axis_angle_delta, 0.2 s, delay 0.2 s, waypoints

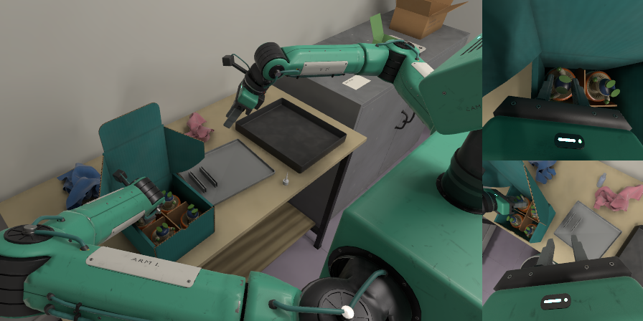R 641 -85 310, 34 33 -88, 65 -76 -3, 35. L 682 212 90, 50 -11 -86, -9 -99 7, 36. Base. Camera 31 467 906, 52 -52 -68, -68 -74 4

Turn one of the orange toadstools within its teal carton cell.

right position: 0.0 0.1 0.1
left position: 0.0 0.0 -0.1; rotation: -0.05 1.00 -0.06 0.4; gripper: 3.1
base: 0.0 0.0 0.0
